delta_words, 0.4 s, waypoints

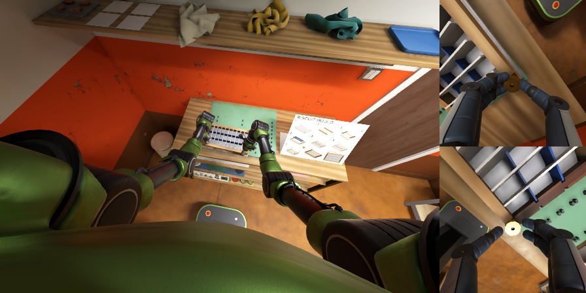R 185 898 429, 7 99 8, 72 -10 69, 31, tips 0 -25 145, 12 23 146, -12 24 147. L -113 907 502, 9 100 5, -83 10 -55, 16, tips 0 18 145, 12 -14 146, -12 -15 146. Base. Camera 1789, 0 89 46, 100 0 0

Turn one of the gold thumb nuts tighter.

R right 1 near 1 tipnear 1 ccw 65 tipright 1t500500500i500500500m500500500 L up 1 away 3 cw 32 close 15t500475488i500518492m500520492 B500500500
